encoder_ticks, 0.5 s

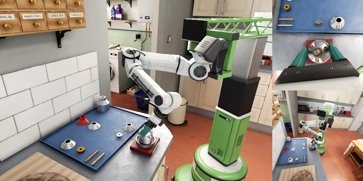R joints 40 99 -110 136 -117 97 147, 660 -4 110, 36 -41 -84, -74 -67 0, 73. Torso joints 503. Base. Camera 1120 692 689, -46 -79 -40, -87 50 1
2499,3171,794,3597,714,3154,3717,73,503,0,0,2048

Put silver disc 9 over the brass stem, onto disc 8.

2493,3151,769,3588,688,3152,3724,83,503,0,0,2048
